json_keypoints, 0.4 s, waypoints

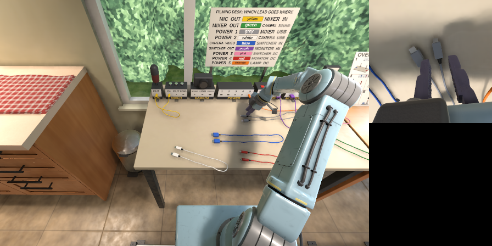R 639 -163 846, 6 33 -94, 98 -19 0, 25. Base. Head 0 49. Camera 18 185 1469, 66 0 -75, 0 -100 0
{"arm": {"points": [631.7, -202.4, 958.7, 617.1, -158.9, 845.6, 660.9, -167.2, 845.5]}, "base": [0.0, 0.0, 0.000], "head": [0.001, 0.852]}

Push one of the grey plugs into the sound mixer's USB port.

{"arm": {"points": [636.3, -198.8, 931.3, 621.1, -155.6, 818.2, 665.1, -163.2, 818.1]}, "base": [0.0, 0.3, 0.000], "head": [-0.001, 0.851]}
